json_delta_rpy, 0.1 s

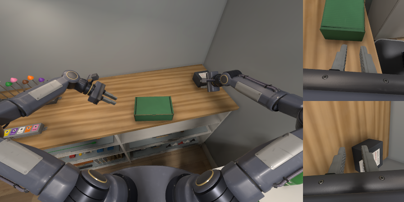R 637 -333 143, 64 17 -75, 74 11 66, 30. L 478 208 163, 1 -74 -67, -100 -1 0, 24. Base. Head 0 50. Camera 50 0 673, 64 0 -77, 0 -100 0

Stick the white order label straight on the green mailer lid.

{"right": {"position": {"x": 11.5, "y": -22.7, "z": 3.7}, "rotation": {"roll": -1.1, "pitch": -0.7, "yaw": -0.7}}}
